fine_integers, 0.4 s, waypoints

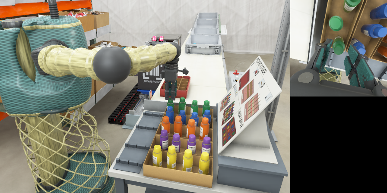R 650 -179 147, 0 1 -100, -27 -96 -1, 42. Base. Camera 522 -1269 631, -1 91 -41, 100 0 -2
64954,-17938,14694,-31074,4246,0,4200,0,0,0

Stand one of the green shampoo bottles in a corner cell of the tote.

64936,-18008,12121,-31098,4280,49,4201,2,1,6
